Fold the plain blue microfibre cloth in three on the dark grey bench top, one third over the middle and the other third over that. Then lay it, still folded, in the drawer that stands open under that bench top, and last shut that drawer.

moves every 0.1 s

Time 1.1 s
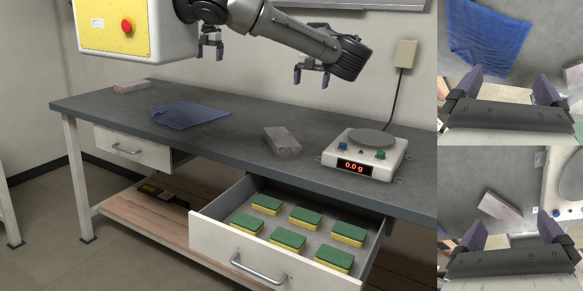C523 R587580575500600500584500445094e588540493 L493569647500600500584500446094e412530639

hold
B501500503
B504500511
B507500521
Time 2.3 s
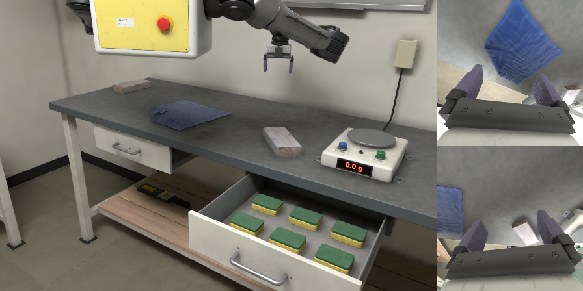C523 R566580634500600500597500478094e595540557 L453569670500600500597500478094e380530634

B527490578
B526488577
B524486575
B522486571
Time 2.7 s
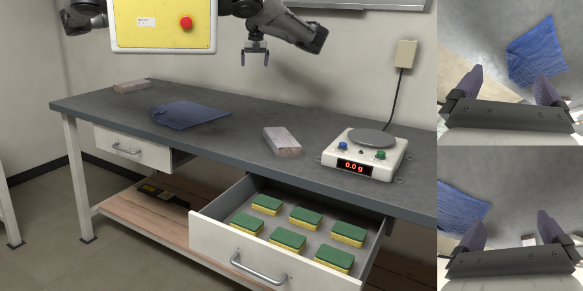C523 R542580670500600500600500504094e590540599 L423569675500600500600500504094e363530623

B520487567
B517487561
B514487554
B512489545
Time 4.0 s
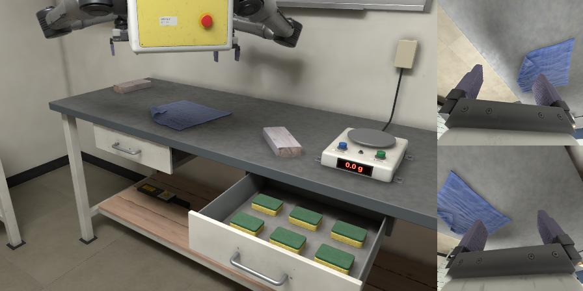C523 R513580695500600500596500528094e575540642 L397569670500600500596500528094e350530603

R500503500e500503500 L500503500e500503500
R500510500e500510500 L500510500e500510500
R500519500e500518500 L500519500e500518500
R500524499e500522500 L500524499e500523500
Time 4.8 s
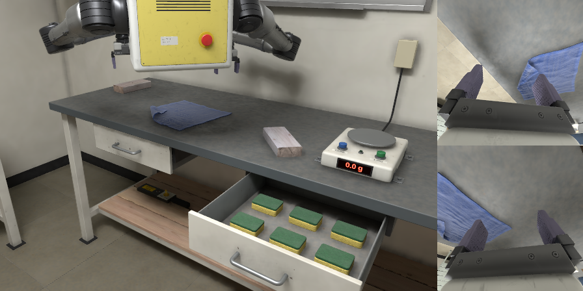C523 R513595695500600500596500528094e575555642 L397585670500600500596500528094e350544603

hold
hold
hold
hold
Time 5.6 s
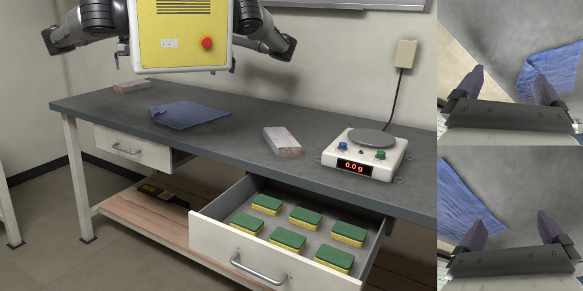C523 R507595695500600499586501551089e572556644 L401585669500600500596500528087e351546604

R471505502498469501460 L522507493500501500462
R469507501498468500467 L523509493
R468508501499467500464 L524511492500500500469
R469510502499468501500 L524514492500500500500
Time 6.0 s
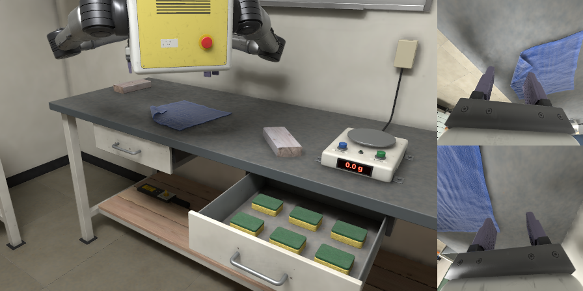C523 R493599696501600496551503586053e561557650 L412590666500600500596500528051e355550606

R469512502498468501474 L525516492500501500479
R468514501498468500500 L525517492
R467515502498468500487 L525519493500501500493
R466516502498468501500 L526522492
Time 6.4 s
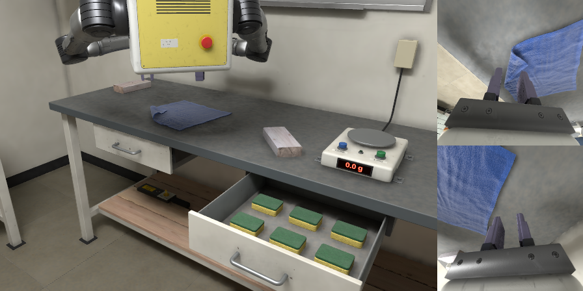C523 R479605697503600493505507600026e547558654 L423598662499600500596501526031e361555608

R466517502498467501500 L526523492
R466519502499467501500 L526525491e515513503
R466520502499468501500 L526527492e516513503
R467524502498468500500 L526532492500501499500
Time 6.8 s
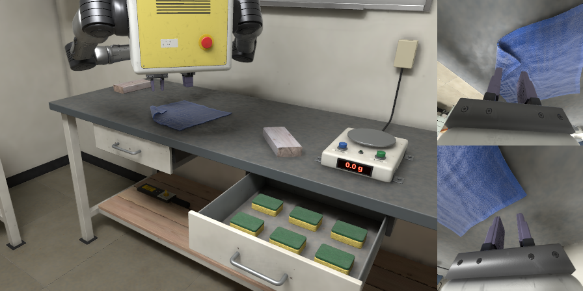C523 R464614698505600492456509589026e531559656 L435609659500600500597500526031e368561610

R470527502498469500500 L524535493
R475524501499473501500 L519532494
R481518501500480501500 L514525495
R490509501500489500500 L508514497
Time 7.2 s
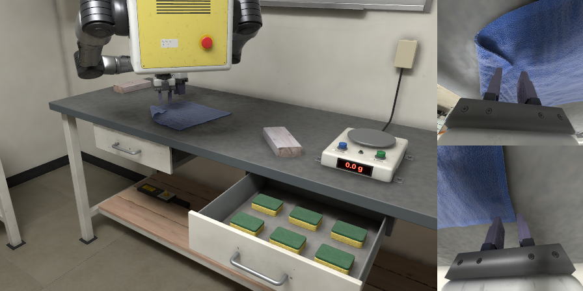C523 R454623698508599493427511568026e516561655 L442622656500600500597500525031e375569609

R497503500
hold
hold
L500508500
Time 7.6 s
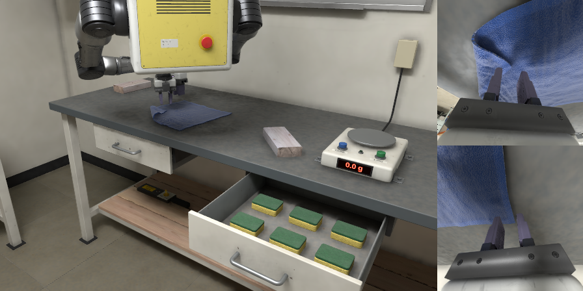C523 R453623698508599493427511567026e515561655 L442623656500600500597500525031e376569609

L501517500500499500500
L502521499
L501521500
L500518500
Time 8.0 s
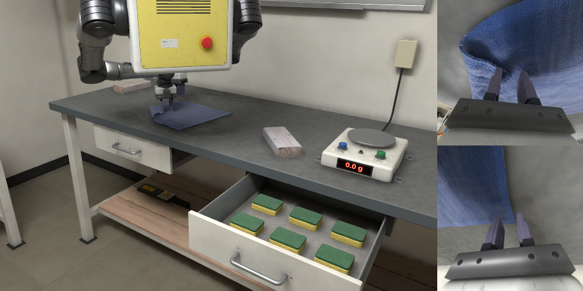C523 R454623698508599493427511567026e515561655 L443632656500600500596500526031e378573607

L500514500
L500508500
L500506499500500500497
L500506499500500500496
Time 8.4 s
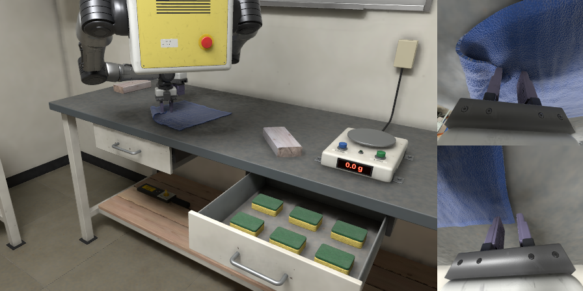C523 R453623698508599493427511567026e515561655 L443633656500600500596500526031e379574607

L500506499500500500509
hold
hold
hold
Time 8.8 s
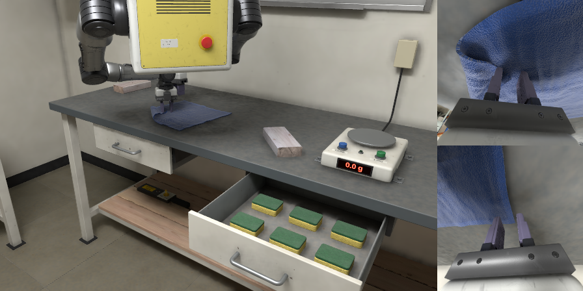C523 R453623698508599493427511567026e515561655 L443633656499600500596501526030e380574607

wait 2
L499504499500500499490
L499503499500500499490
L497503499501500499490e496498500
L496503498
L497503498500500499490
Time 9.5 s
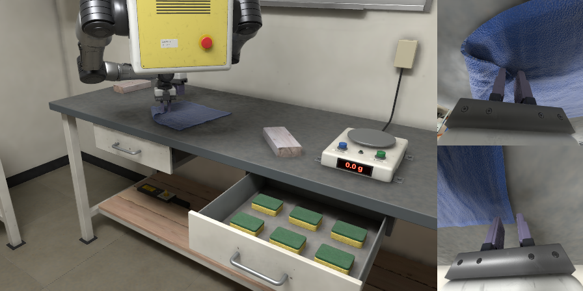C523 R453623698508599493427511567026e515561655 L442633656500600500596500526016e378573607

L496503498499500500490
L497503498500500500494
L497504498
hold
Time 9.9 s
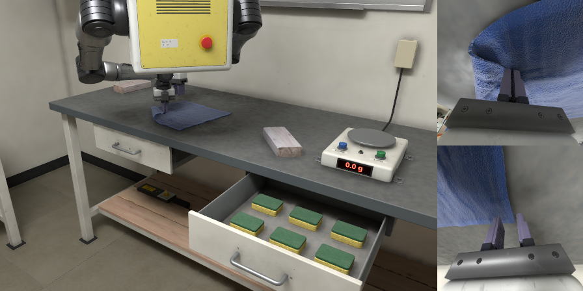C523 R454623698508599493427511567026e515561655 L441633656500600500596500526003e377573607

hold
L494496497500500497500
L489487496501500494500
L485481495502500492500
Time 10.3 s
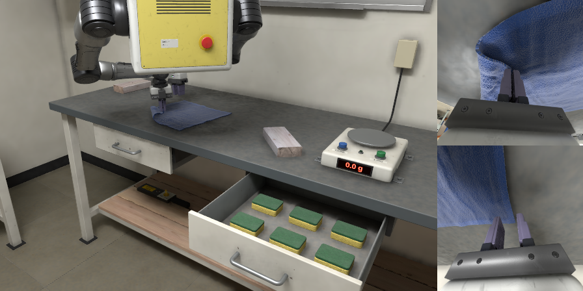C523 R454623698508599493427511567026e515561655 L439630655504600501596496526003e373572605

L484478496503500490500
L478479495504500487500
L472483492504500485500
L469490491504500485500
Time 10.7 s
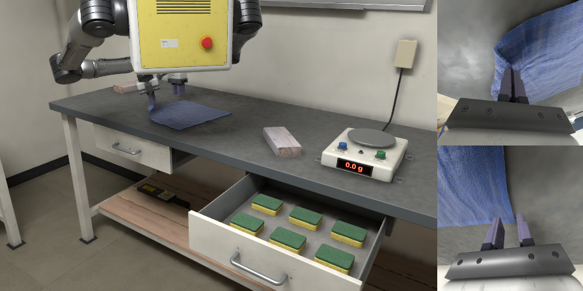C523 R453623698508599493427511567026e515561655 L427621652525596507593474525003e358571595

L469498491504500485500
L471506492504500484500
L473511493504500484500
L477516494503500487500e485502472
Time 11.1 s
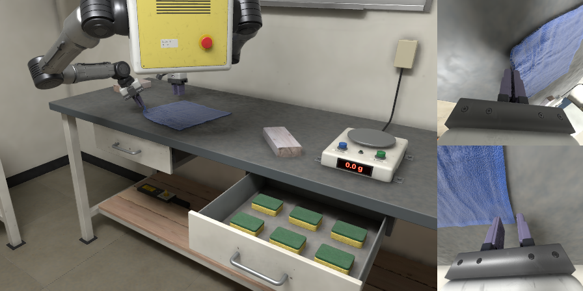C523 R453623698508599493427511567026e515561655 L416623649545589512585454523003e346571579

L481519495503500489509e490503478
L486518496502500492500
L491515497501500496519
L496507499
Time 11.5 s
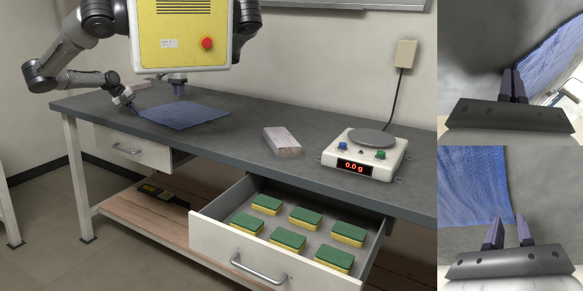C523 R453623698508599493427511567026e515561655 L409631647555582515579443522007e343573572

L499501500500500500523
L499497500
L498495499
L494488498499500504500
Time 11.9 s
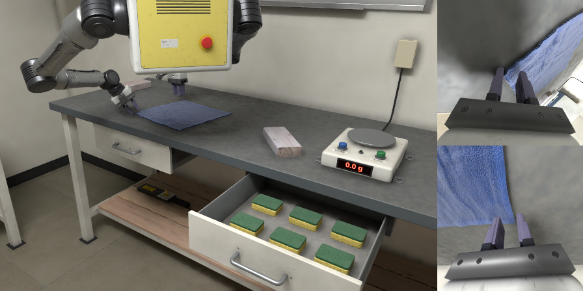C523 R454623698508599493427511567026e515561655 L409630647555582515579443522026e343573571

L490482498498502509500
L494483501500510512500
L502488503501520512500
L507493505502525511500
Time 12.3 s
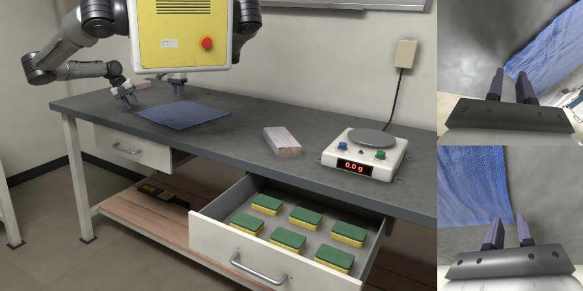C523 R453623698508599493427511567026e515561655 L407623647543590507590456508026e342567577

L507496506503527510500
L506499506503527510500
L505502506503527511500
L505506505502526512500
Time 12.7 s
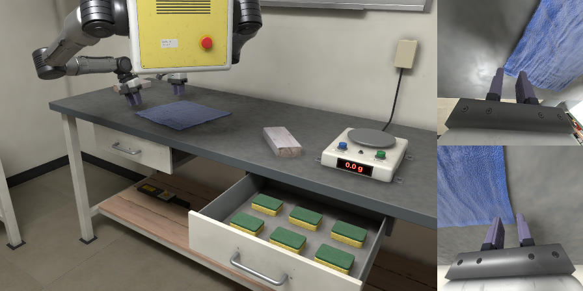C523 R453623698508599493427511567026e515561655 L410623650526596496590474464026e347565587

L504508505503526512500e513493522
L503510505503525511500e513494520
L502512504502522510500e513497517
R500500500 L502508503501514506500
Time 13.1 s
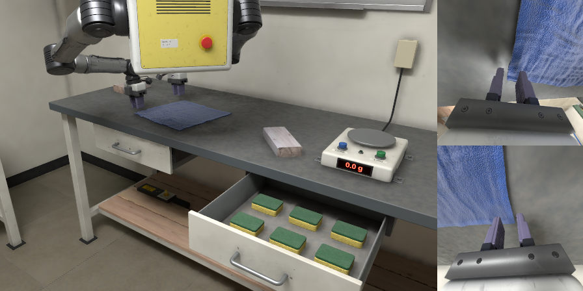C523 R454623698508599493427511567026e515561655 L411627652509599493574489434026e353563596

hold
hold
hold
R500508499 L502503501
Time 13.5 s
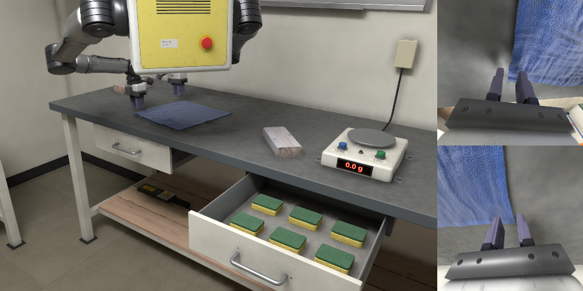C523 R453624698508599493427511567026e515561655 L411627652508599493573489433026e353563597

R500516498 L504507502
R500520497 L503510502
R500519497 L502512501
R500516499 L501513501
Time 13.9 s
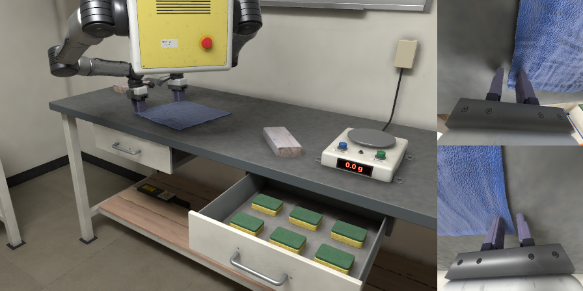C523 R453632697508599493427511567026e513565653 L412632653508599492573489433026e356565597

R500512500500501500488 L501512500501501500488
R500507500 L501507500
R501503499500500501474e502499501 L501504499500500500475
R502503498 L502504498
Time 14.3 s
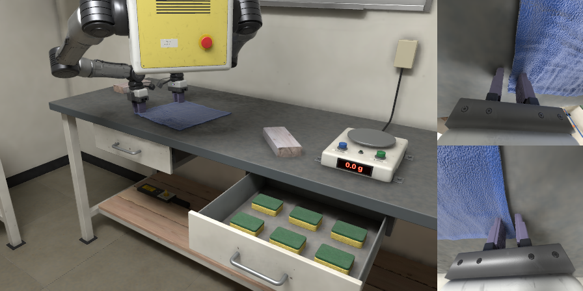C523 R453634697507599493427510568016e512565652 L412634653507599493573490432024e356566597

R503503497 L503503497
R503503496 L504503496
R505504495500500499500 L503503496
R505505495 L502504495
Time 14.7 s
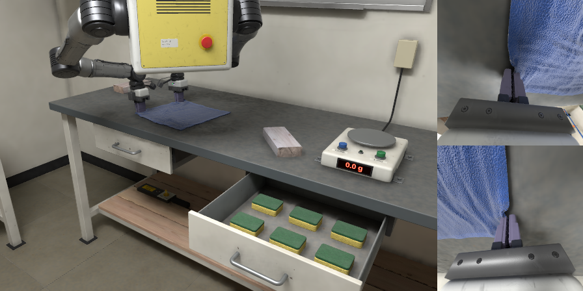C523 R454633697507600493427510568003e514565653 L414633652508599493573490432003e357566597

L501505495
R504506496
hold
hold
hold
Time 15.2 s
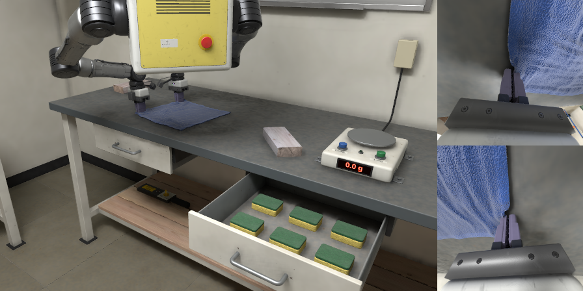C523 R454633697507600493427510568003e515565653 L414633652508599494573490432003e356566597

R507496494501500501500 L504495492501500502500
R511486490504500504500 L508485489503500505500
R513478488506500506500 L512478489505500506500
R512474490507500508500 L513474490507500508500
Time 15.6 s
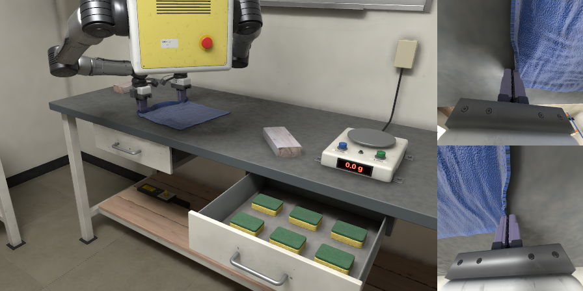C523 R458627693502600499427502568003e526565654 L417628649502600498573497432003e355564597

R515473487508500510500 L515473486509500510500
R521476481510500511500 L521475481511500512500
R526482476511500512500 L526482476511500513500
R529487473512500513500 L528488474511500513500
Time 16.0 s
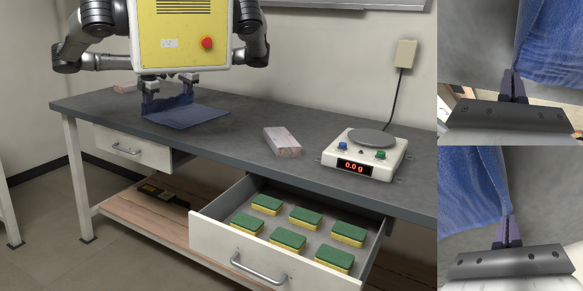C523 R465618687488599512428483567003e549564650 L424618642487598512572517433003e358562601

R528496474512500514500 L528496474512500513500e528508517
R527506475512500514500 L527505475513500514500
R525513477513500514500 L525513477512500514500e538514515
R523517479513500514500 L523518478512500513500e542507518
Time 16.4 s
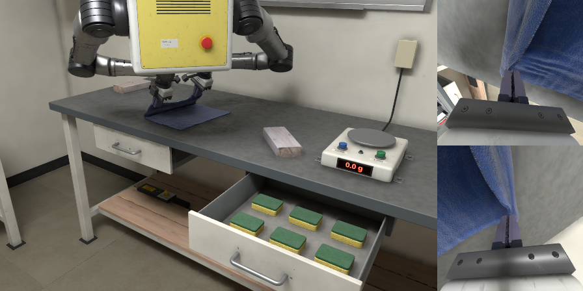C523 R479618674466589532435454560003e572566638 L437618630466589532565546440003e372567608

R519522482510499512500 L519521482510500512500e541501519
R514524486508499509510 L515523487508500509510e536505512
R511521489506500506500 L511521490506500506500e526511503
R509517491504500504519 L508517491503500504520e517512498
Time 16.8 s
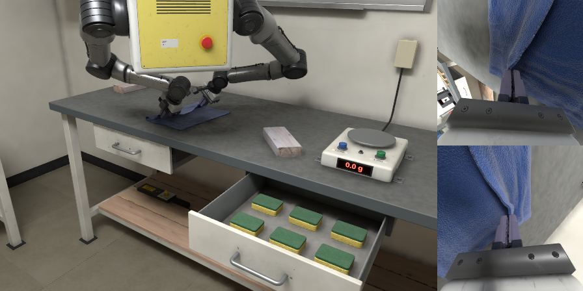C523 R486627667454578542443438553003e583570626 L445628623454578543557563447007e387570613

R505509496 L505509495
R501501500501501500523 L502501499500500500510
R500496501500501500500 L499497501
R501495498499500500500 L500495499
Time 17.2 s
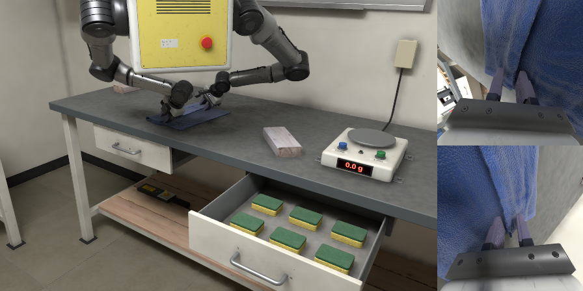C523 R487629666453577544444436552025e584571624 L446629622453577544556564448026e390572613

R506489495497500497500 L506488494497500497500e501491506
R512483489494500493500 L513483489494500493500e503484511
R524484479489500488500 L524485480489500488500e509483513
R536492467484500483500 L536491468484500484500e515487512
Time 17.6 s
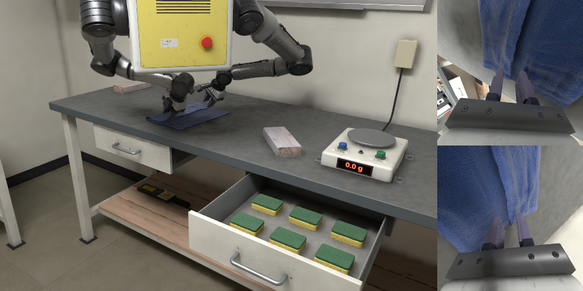C523 R491624663459583539440444556026e588564625 L450624618459583538561556444026e392566617

R541501462482500481500 L541500461482500481500e512502502
R539508463482499481500 L539507463482500480500e505516491
R530511470484499484500 L530512471485500484500
R521512480488500488500 L521512481489500488500
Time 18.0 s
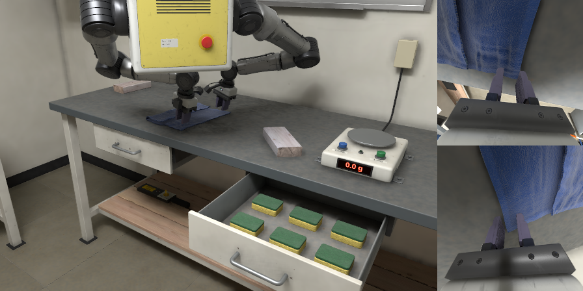C523 R509625646486598513428481566026e593558625 L468625601486598513572519433026e395570615

R511508490494500493500 L511508490494500493500
R503503497498500497500
hold
hold
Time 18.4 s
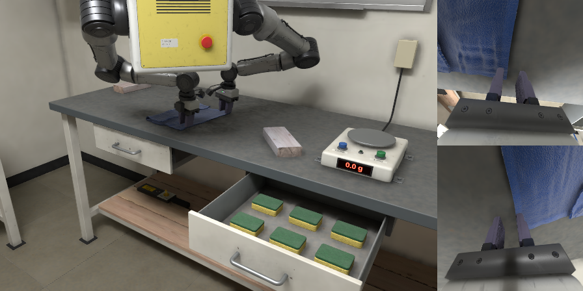C523 R512627643492599507427490567026e592558625 L471627599492599508573511432026e395573613

R498507507 L500507505499499500500
R495514513 L499513508
R495516510500499500500 L498516506
R498516504500499500488 L499516502500500500488
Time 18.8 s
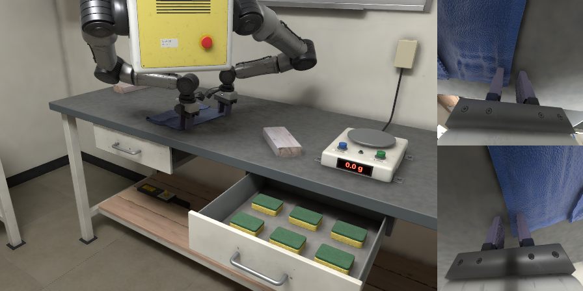C523 R510632647493599507426490567026e590561626 L470632601492599507573510433026e394574612

R500511500 L500511500
R499503501500500500474 L500504501501500500474
R498503502 L499504502
R498503502 L497504503
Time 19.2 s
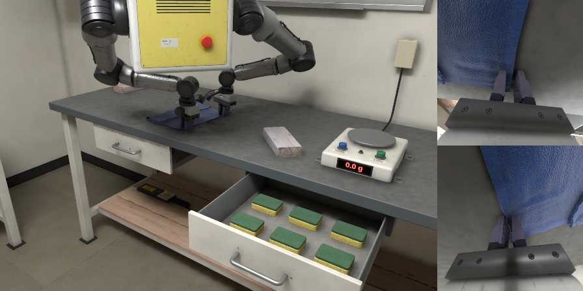C523 R510634648492599507426490567007e589562626 L470634602492599507573511433013e394575611

R498503501 L496503503
R497505499 L495504502
R497504500 L495505500
R497504500 L495505499
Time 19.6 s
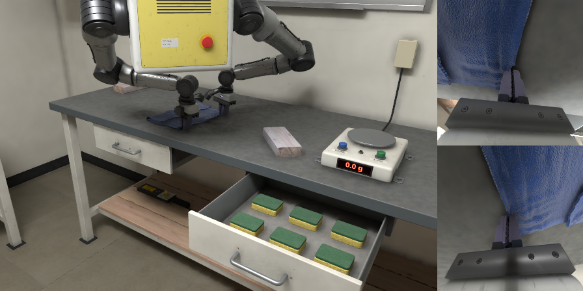C523 R509633649493599507426490567002e588562627 L470633603493599508573511433003e393574612

hold
hold
hold
R495496502499500499500 L493497502498500499500
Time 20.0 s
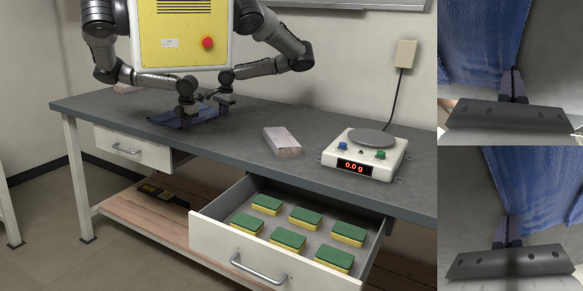C523 R509633649493600507426490567002e588562627 L470633603493600507573510433003e393574612

R492487505497500497500 L489488505496500497500
R489479509495500495500 L488481508495500495500e480486504
R490476510494500493500e484494520 L490477511495500494500
R488476512493500492500 L488476512493500493500
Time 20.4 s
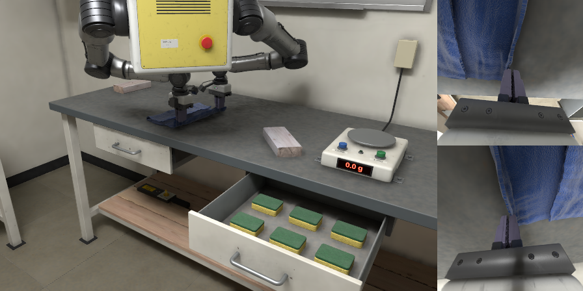C523 R505624653501600499426501567002e583561633 L465624607501600499574499433003e385569613

R484476514492500491500 L484475514491500491500
R479479517491500490500 L479478518491500490500
R477483521490500489500 L476483522490500489500
R475489523489500488500 L474489524489500488500
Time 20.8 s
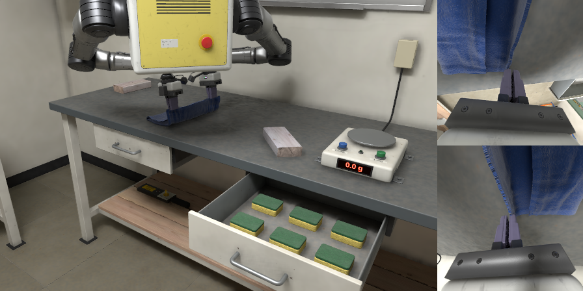C523 R496616661516597485428522565002e569560644 L455616615516597485572478434003e369562610

R473495524489500487500 L473495525489499487500
R474503523489500487500e447495524 L473503523489499487500
R476509521489500488500e447487523 L475509522489500488500
R478513520489500488500e444486519 L478514521489500488500
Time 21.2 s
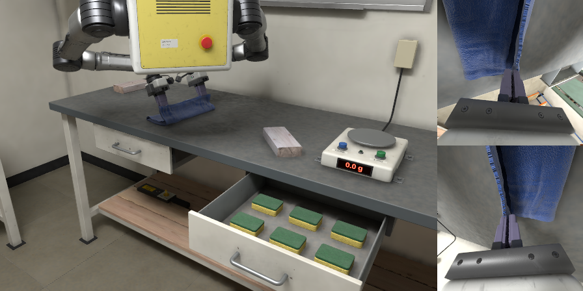C523 R484617671534588468434547559002e545558655 L444617626534589469566454441003e358561602

R480516519490500488500e442490513 L479516519489500488500
R483518517492500490500e448499505 L481519515491500490500
R486519513494500492510 L485519513493500492510
R490517510496500495500 L490518510495500495500
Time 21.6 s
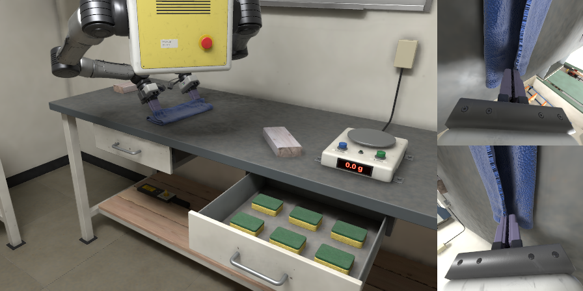C523 R477625677546578458442562552002e522557657 L436625632546578458558437448003e357565598

R493514507497500497520 L493514507498500497520
R497507505 L496507504
R499501501500500499524 L499500501500500500512
R500497501 L500497501
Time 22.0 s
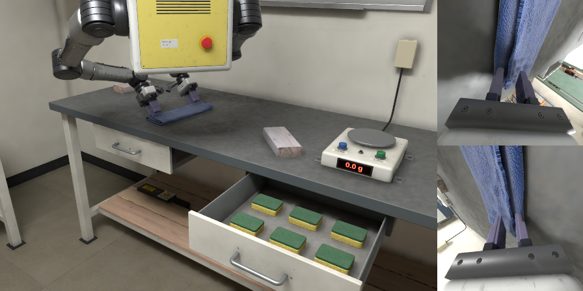C523 R475627679548576457443565551025e515559656 L434627634548577457557436449026e358567598

R499495501501500501500 L499495501
R495488505504501504500 L495488504503500504500
R493482508507503506509 L493482507506498507509
R498485506509512506500 L496485503505488509500
